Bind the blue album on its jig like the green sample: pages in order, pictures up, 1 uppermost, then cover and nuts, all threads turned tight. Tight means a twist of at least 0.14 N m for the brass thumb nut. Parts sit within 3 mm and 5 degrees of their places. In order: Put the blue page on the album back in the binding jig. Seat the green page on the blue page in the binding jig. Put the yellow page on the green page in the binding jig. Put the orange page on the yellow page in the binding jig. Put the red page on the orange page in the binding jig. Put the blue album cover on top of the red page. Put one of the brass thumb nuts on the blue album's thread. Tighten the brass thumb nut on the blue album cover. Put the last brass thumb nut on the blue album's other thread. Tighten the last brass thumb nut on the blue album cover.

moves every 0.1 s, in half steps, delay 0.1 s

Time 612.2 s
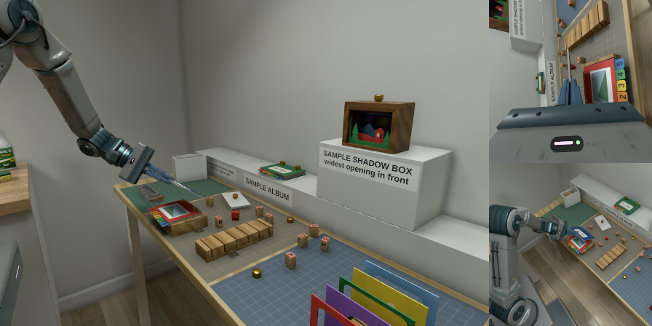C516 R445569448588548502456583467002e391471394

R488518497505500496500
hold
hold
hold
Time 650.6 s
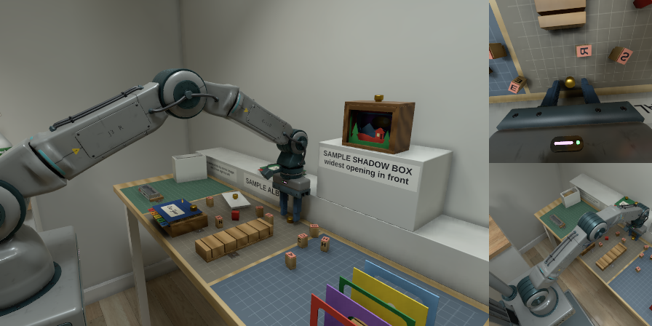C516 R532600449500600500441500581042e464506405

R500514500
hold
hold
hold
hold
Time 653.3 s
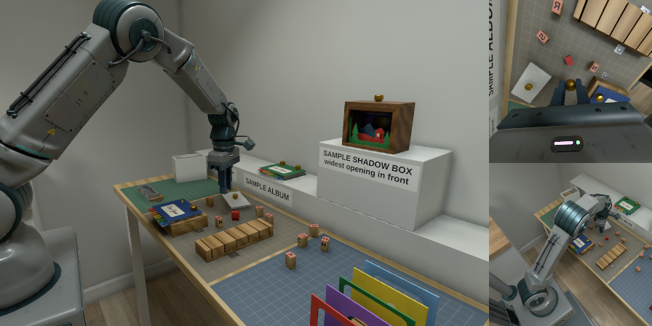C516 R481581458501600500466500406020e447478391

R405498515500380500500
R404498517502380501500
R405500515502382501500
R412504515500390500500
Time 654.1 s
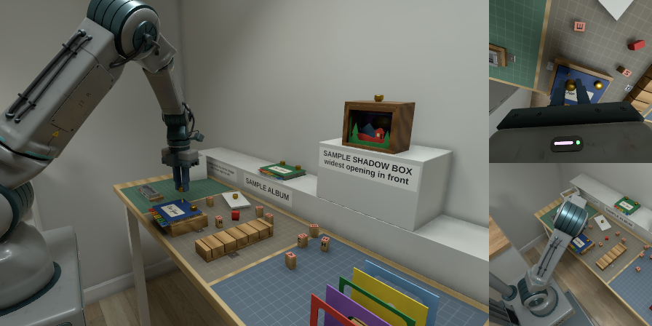C516 R449582463500600500587500452020e446476389

hold
hold
hold
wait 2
R502504501500492500500
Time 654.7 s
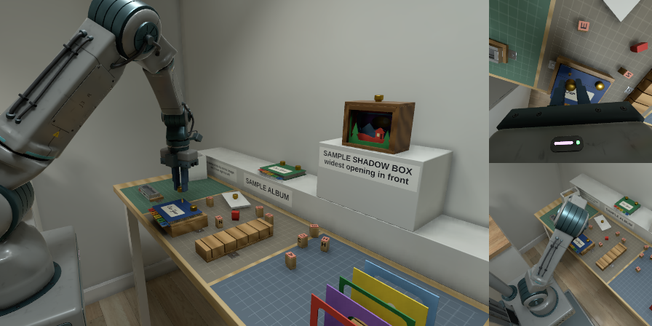C516 R449582464500600500588500453020e447476389

R501508503500486500500
R501516505500476500500
R500520507501470498500
R501522505501472498500
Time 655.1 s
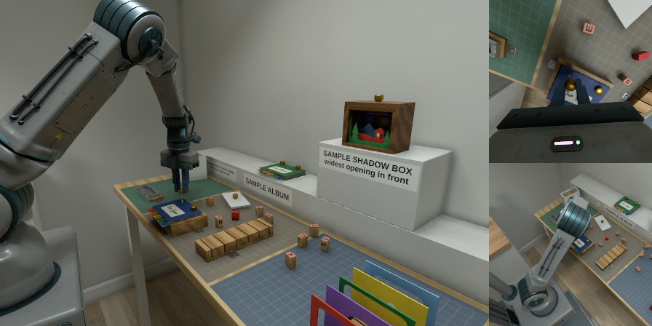C516 R449584464500600500593500464020e448478390

R500520504500480500500
R501520503500488500500
R502520501
R500518500
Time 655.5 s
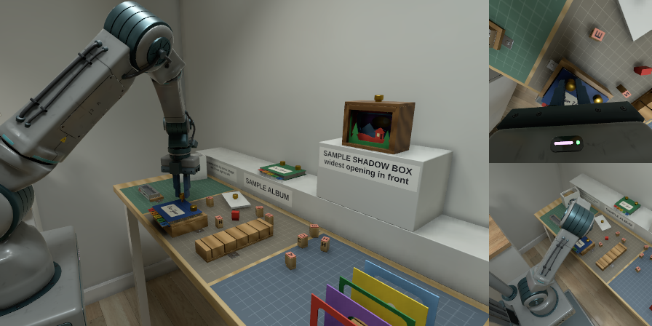C516 R449588465500600500597500476020e451481392

R500514500
R500510500
hold
hold
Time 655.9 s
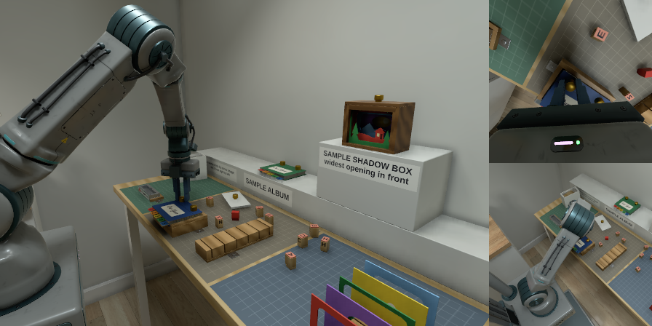C516 R449591465501600500597500477020e452482393

hold
R503502499499526502500
R503502499499556502500
R503502499499586502500
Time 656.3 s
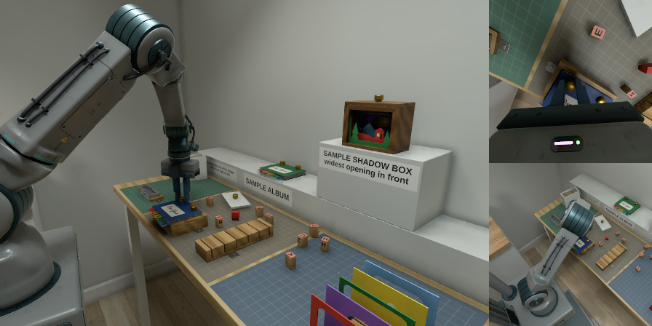C516 R449591465500600500594500466020e451482393

R503502499498606499500
R503502499497618501500
R502502501499622502500
R502502501500622500500
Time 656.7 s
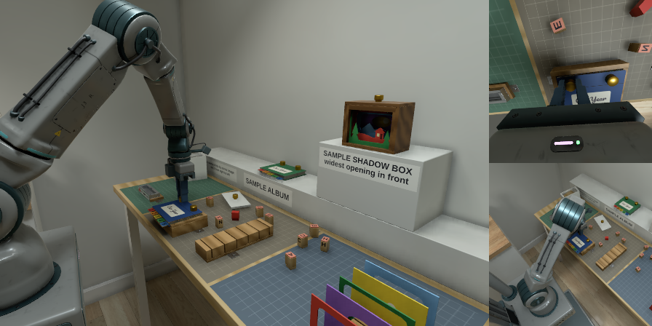C516 R449591465500600500546500411020e445478396

R502502501498620499500
R502502501498620499500
R501502503500620500500
R501502503500622500500
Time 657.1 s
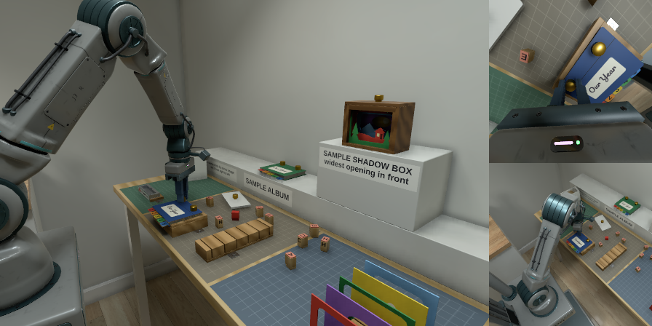C516 R449591465500600500464500407020e437475400

R501502503499622502500
R502502504499620502500
R502502504500620500500
R501502505500620500500
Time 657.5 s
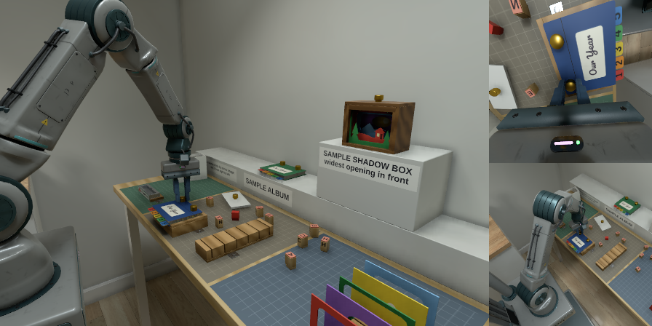C516 R449591465499600500410499456020e429473404

R501502505500622500500
R503502507500622500500
R503504507501620498500
R504504505501620498500
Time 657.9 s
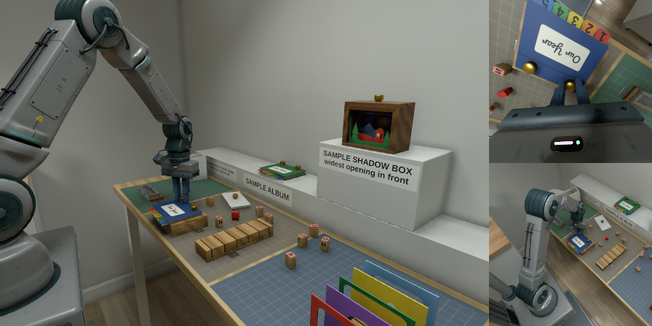C516 R448591465499600499412500548020e422472408

R504504505501620498500
R504504505503620499500
R504504505503622499500
R504502505503622499500
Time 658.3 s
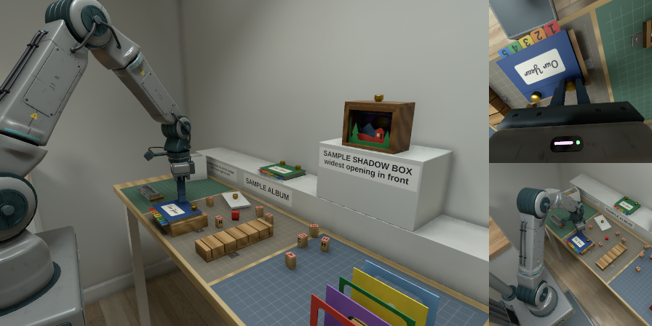C516 R448591465500600500477500597020e415471411

R505502503500620500500
R505502503501620498500
R505502503501620498500
R505502503503622499500
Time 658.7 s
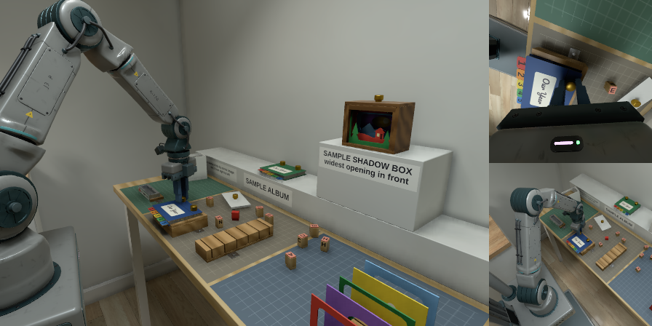C516 R448591465500600499558501581020e408472415

R505502503503622499500
R505502503501620498500
R506502501501620498500
R504502500503620499500
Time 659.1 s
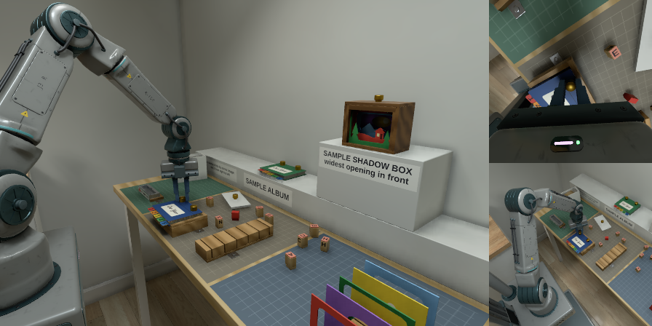C516 R448591465500600499599500510020e401474419

R503502502503618499500
R503502502500600500500
R503502502500576500500e468520523
R503502502501542498500
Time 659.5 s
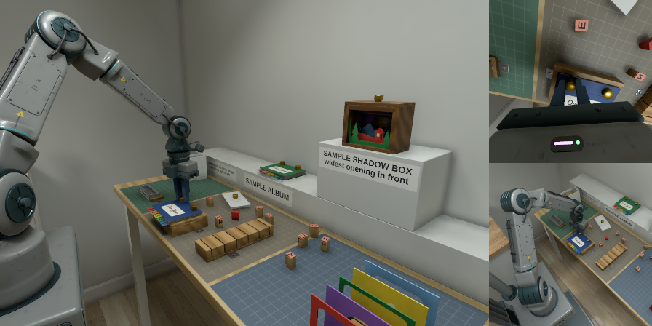C516 R448591465500600499579500439020e394477423

R503502502501516498500
hold
hold
R503502502500500500515
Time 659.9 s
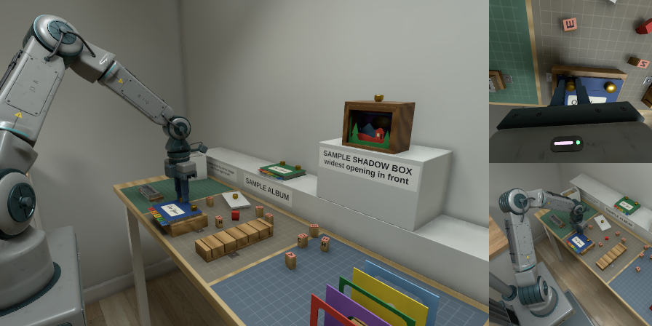C516 R448591465500600499571500430020e391479425

hold
hold
hold
R498498499502486501500
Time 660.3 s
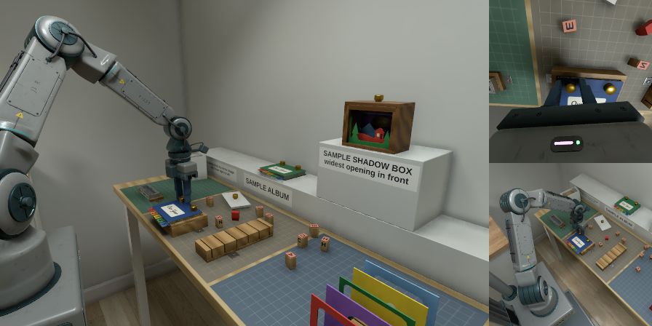C516 R448591466500600499571499430035e392479426

R500500500500462500500
R501500498500432500500
R500500500500404500500
R500498500500388500500
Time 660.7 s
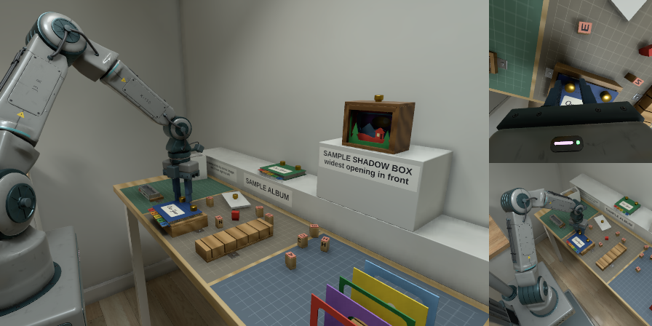C516 R448591466500600500591500458035e394478424

R500498500500382500500
R500500500500382500500
R500500500500382500500
R500500500500382500500
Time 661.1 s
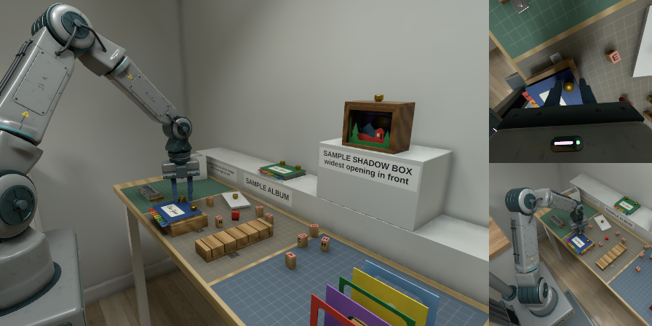C516 R448591466500600500592500539035e401474419

R500500500500382500500
R501500498500382500500
R501498498500382500500
R498498499500382500500
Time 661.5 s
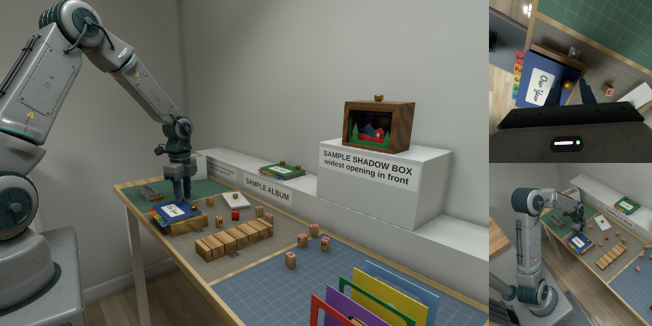C516 R449591466500600500532500595035e409473415

R498500499500382500500e524496487
R500500500500382500500
R500500500500382500500
R501500498500382500500
